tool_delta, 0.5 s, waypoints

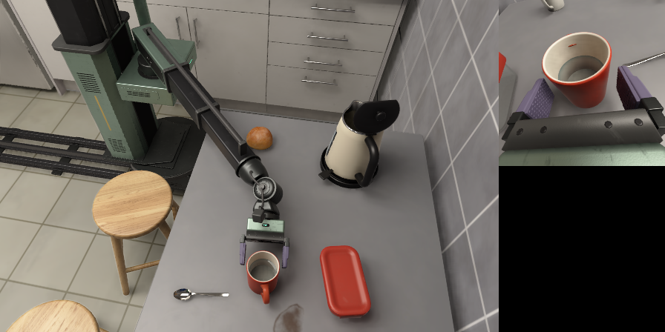R 28 837 357, -8 30 -95, -100 0 9, 94. Camera 896, -1 78 62, 100 1 0

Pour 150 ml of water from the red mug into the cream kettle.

R508501524500500500500
